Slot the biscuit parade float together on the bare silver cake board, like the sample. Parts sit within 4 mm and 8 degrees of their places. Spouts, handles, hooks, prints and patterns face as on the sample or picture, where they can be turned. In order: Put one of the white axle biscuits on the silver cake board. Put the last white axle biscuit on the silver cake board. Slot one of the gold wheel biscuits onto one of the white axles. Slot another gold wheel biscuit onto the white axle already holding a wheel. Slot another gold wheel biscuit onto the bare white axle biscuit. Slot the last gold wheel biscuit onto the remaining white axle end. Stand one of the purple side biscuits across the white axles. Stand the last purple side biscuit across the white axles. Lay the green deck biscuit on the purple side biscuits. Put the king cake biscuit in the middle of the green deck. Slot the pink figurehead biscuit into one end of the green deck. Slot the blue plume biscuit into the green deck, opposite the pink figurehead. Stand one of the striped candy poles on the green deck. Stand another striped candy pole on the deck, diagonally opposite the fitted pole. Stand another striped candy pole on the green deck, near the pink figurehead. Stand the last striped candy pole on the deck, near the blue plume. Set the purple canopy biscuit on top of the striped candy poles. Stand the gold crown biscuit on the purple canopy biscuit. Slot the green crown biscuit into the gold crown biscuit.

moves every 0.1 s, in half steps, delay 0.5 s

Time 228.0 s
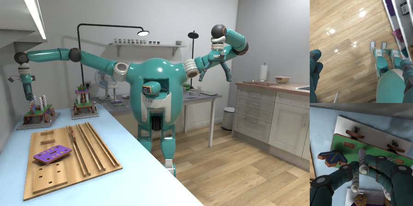C515 R312563518500600504439497579007t500489645i512512646m488513647e370500564 L582530489500600500400500502126t500575645i512426647m488426647e634489540

R499514501
R500512500
R500506500
R500502500
hold
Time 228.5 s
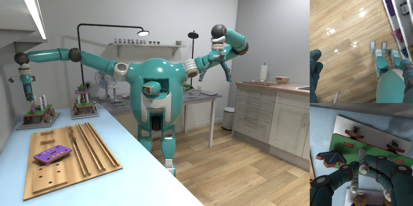C515 R312564519500600504439497579007t500489645i512512646m488513647e370500564 L582530489500600500400500502126t500575645i512426647m488426647e634489540

hold
Rt500502500i500499500m500498499
Rt500499500i500500501m500500501
Rt500498500i500502500m500502500
